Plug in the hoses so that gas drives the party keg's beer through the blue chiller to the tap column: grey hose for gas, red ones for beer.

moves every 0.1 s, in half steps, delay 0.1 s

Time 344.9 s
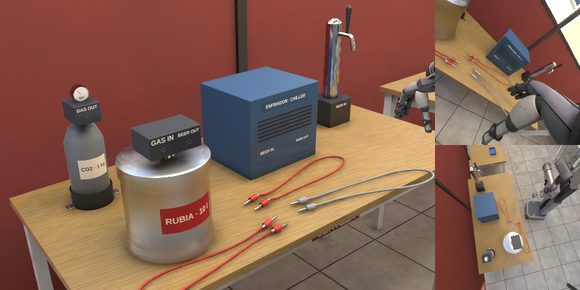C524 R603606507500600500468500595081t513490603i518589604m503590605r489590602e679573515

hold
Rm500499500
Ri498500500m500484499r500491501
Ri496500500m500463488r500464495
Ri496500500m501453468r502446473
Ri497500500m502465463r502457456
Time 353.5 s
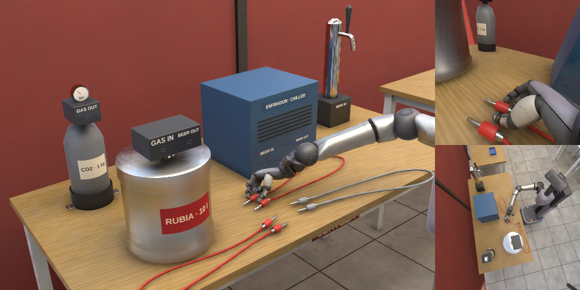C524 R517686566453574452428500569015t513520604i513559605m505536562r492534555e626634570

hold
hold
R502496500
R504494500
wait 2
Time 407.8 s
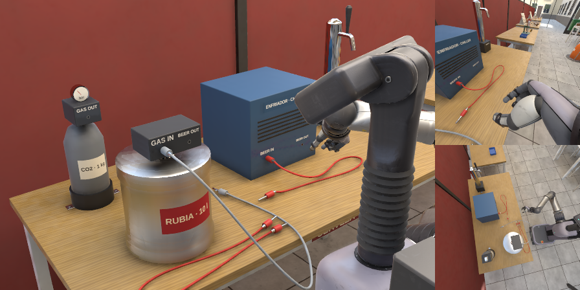C524 R557632532453576545582519554016t513520605i513559605m505537562r491534556e626608471

hold
R498498498
hold
hold
hold
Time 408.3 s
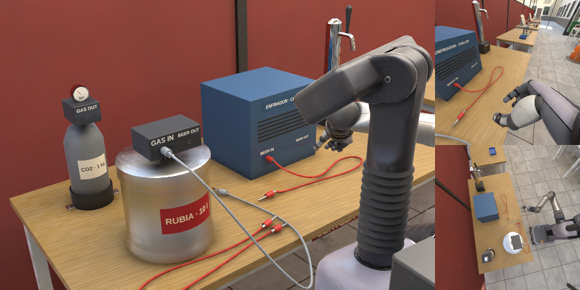C524 R558632533453576546582518554016t513520605i513559605m505537562r491534556e627609470

R498496498
R498488498e500496502
R498474498e500482502
R498460500e500468502
R498448500e500456500
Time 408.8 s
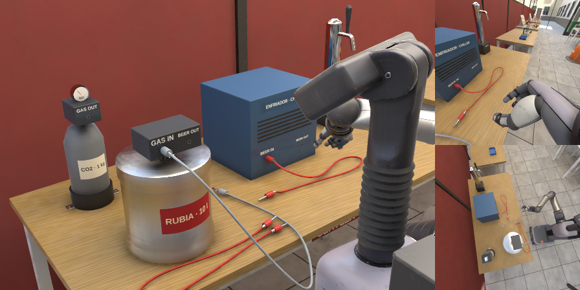C524 R558629533453576546582518554016t513520605i513559605m505537562r491534556e627608470

R498446498e500452500
R498444498e500450500
R498446498e500450500
R500448500e500450500
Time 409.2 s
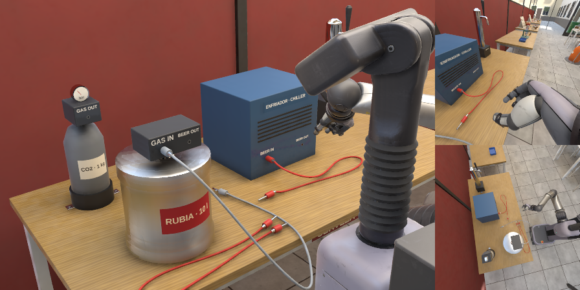C524 R558620533453576546582518554016t513520605i513559605m505537562r491534556e626600471

R500448500e502450500
R498448498e502448500
R498444498e500446500
R498448498e500448500
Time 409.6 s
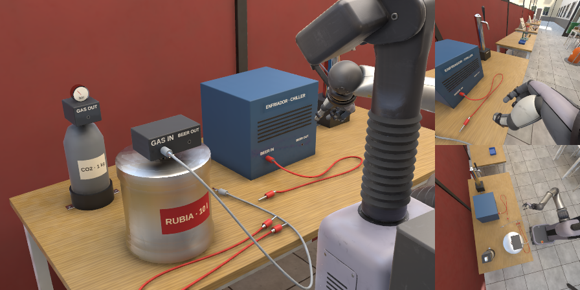C524 R558612533453576546582518554016t513520605i513559605m505537562r491534556e626591471

R498446498e500448500
R498448498e502450500
R498444498e500448500
R498446498e500448500
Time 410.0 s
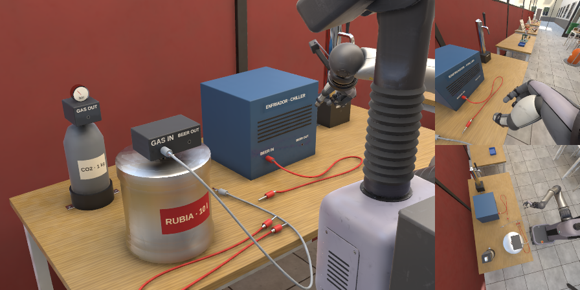C524 R558601533453576546582518554016t513520605i513559605m505537562r491534556e626581471

R498446498e500448500
R498450500e502450500
R498458500e502452500
R498470498e502464500
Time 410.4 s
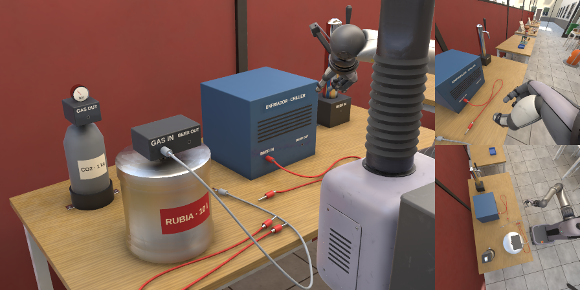C524 R558592533453576546582518554016t513520605i513559605m505537562r491534556e626572471

R498484498e502480500
hold
hold
hold
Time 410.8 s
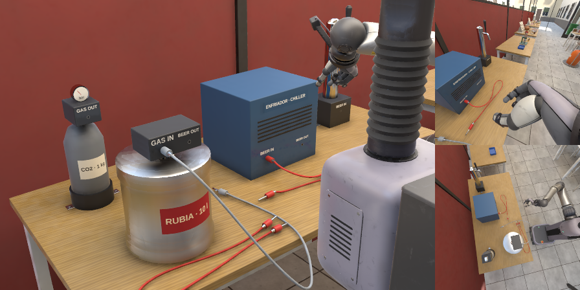C524 R558590533453576546582518554016t513520605i513559605m505537562r491534556e627567471

B501500501
B508501507
B521503518
R494500504 B535505531
B547508541
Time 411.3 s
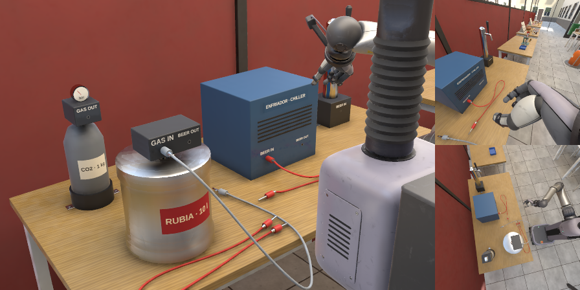C524 R556589534452575546581518556016t513520605i513559605m505537562r491534556e622567476

B554510548
B557510551
B556510550
B551509545
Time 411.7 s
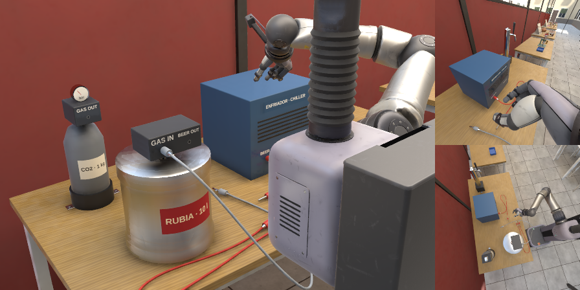C524 R517590552447576538572518567016t513520605i513559605m505537562r491534556e595567501

B542507538
B530505527
B515503514
hold
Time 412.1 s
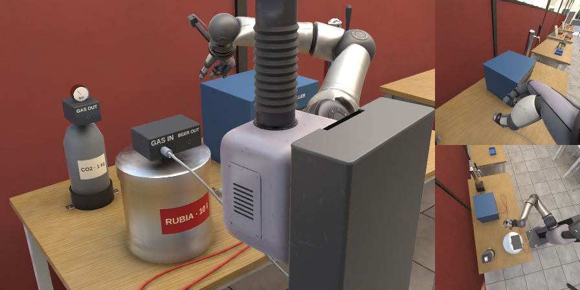C524 R485590561443576531564517575016t513520605i513559605m505537562r491534556e569567519

hold
hold
hold
hold
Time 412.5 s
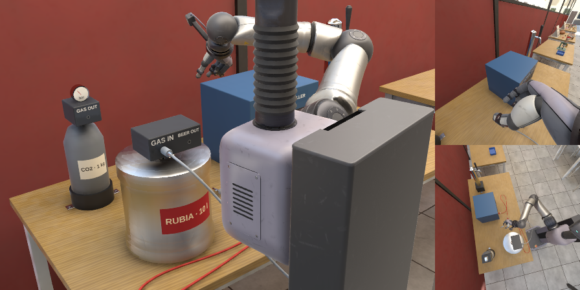C524 R485589560442575531563518575016t513520605i513559605m505537562r491534556e568567520

hold
hold
R500500496
R500508498
